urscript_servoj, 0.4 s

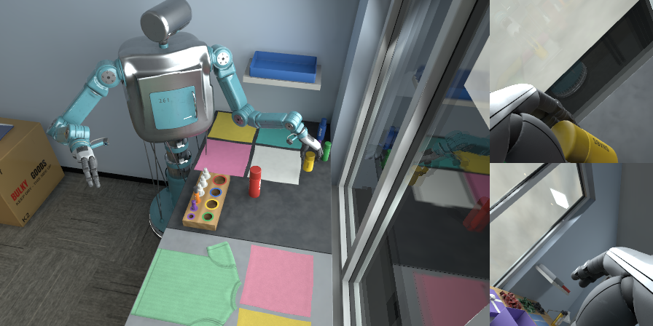R joints 14 50 2 122 26 -40 29, 558 -350 383, 74 7 -67, 66 6 74, 96, tips 15 -12 123, 21 106 124, 4 106 125. L joints 19 14 31 94 -12 -79 25, 438 551 109, 0 0 -100, -52 -85 0, 39, tips 15 -19 124, 21 -73 125, 4 -73 125. Torso joints 358. Base. Camera 1444 -196 1193, -68 28 -68, 36 93 2
servoj([0.2482, 0.8666, 0.0402, 2.1283, 0.4495, -0.7007, 0.4995]) # right
rq_move(0) # right
set_thumb([0.015, -0.012, 0.123]) # right
set_index([0.021, 0.106, 0.124]) # right
set_middle([0.004, 0.106, 0.125]) # right
servoj([0.3271, 0.2358, 0.5461, 1.6467, -0.2044, -1.3841, 0.4369]) # left
rq_move(151) # left
set_thumb([0.015, -0.019, 0.124]) # left
set_index([0.021, -0.073, 0.125]) # left
set_middle([0.004, -0.073, 0.125]) # left
set_torso([0.358])
set_base([0.000, 0.000, 0.0000])

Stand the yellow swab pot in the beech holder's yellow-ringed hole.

servoj([0.3335, 0.2337, 0.5366, 1.6503, -0.2092, -1.3913, 0.4339]) # left
rq_move(190) # left
set_thumb([0.016, -0.034, 0.121]) # left
set_index([0.021, -0.063, 0.123]) # left
set_middle([0.004, -0.067, 0.123]) # left
